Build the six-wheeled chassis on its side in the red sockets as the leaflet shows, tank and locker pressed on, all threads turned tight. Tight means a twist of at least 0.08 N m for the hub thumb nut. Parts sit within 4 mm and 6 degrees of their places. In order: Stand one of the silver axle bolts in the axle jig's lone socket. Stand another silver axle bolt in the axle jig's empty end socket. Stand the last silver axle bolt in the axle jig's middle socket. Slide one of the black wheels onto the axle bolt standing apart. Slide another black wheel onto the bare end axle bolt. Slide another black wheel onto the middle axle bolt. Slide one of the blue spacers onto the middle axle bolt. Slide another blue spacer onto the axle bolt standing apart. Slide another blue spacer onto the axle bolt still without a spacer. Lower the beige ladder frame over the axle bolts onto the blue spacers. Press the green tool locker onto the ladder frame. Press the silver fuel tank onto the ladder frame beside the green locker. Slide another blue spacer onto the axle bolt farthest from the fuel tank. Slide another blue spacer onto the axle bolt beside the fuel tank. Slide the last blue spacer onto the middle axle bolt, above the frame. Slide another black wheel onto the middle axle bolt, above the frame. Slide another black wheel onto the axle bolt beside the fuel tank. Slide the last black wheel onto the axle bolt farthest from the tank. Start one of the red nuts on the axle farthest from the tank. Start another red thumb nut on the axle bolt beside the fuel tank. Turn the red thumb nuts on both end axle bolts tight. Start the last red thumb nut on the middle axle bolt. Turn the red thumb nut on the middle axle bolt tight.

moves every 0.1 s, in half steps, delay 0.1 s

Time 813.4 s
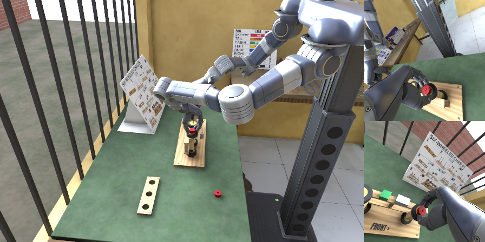C532 R521653535498600501403498525029t515525625i524569626m506569626r490543556l478541551e594624590 L516653478502600501421502439029t515475624i524431626m506431625r490458556l478458551e545590413

R502500500498394500500r500499504 L502498500502394500500l501501504
R502498502498406500500r500497504 L502498500502406500500l501502504
R500498502498416500500r500498503l500500502 L502500500502416502500r500500502l501501503e553502449
R500498500498422500500r500499503 L502500500500420502500r500500502
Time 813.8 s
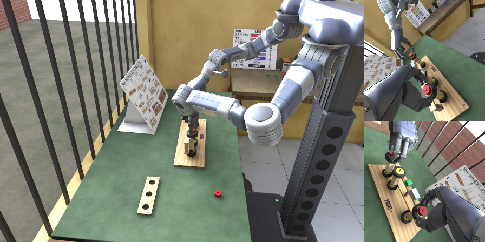C532 R522654535498600500414499449038t515520624i524573625m506573626r490541562l479539556e597608608 L516653478501600502487502401038t515480624i524426626m506426625r490460562l479461556e560595396

R500498500498426500500l500500502 L504500498500424500500r500500502l500500502e535500471
R500496500498426500500r500500502 L504500500500428500500r500500502e536524486
R498496498498426500500r500501502l500500502 L504498500500428500500r500500502l500500501
R500498498498424500500 L504498500500426500500l500499501e529552511
